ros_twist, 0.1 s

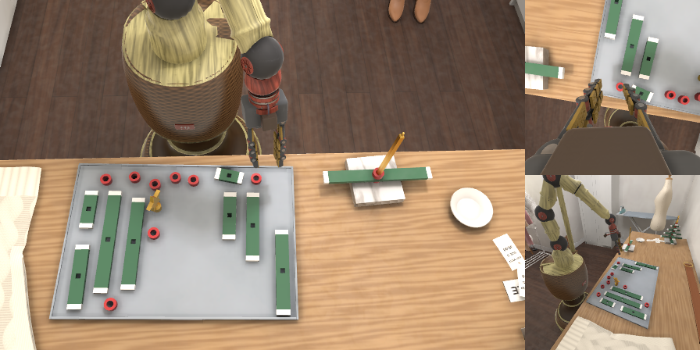R 456 237 128, 28 7 -96, 21 -98 -1, 43. Base. Camera 955 174 1080, -43 5 -90, 3 100 4

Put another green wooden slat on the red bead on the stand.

twist: {linear: {x: 0.059, y: -0.232, z: 0.003}, angular: {x: -0.01, y: 0.13, z: -0.16}}
gripper: {position: 0.043}
cmd_vel: {linear: {x: 0.000, y: 0.000}, angular: {z: 0.00}}
